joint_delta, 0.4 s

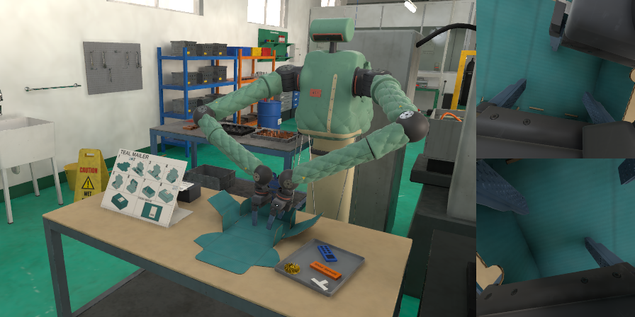R joints 68 34 -103 101 64 -69 -15, 674 -82 14, 1 1 -100, 100 -3 1, 109. L joints 79 28 -115 96 80 -47 -18, 715 4 40, 0 -26 -97, -100 -2 0, 110. Torso joints 853. Base. Camera 2020 575 745, -83 -48 -29, -51 86 2

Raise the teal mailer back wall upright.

R496496501485524500481501 L532465491427548424451499 T499 B500500500
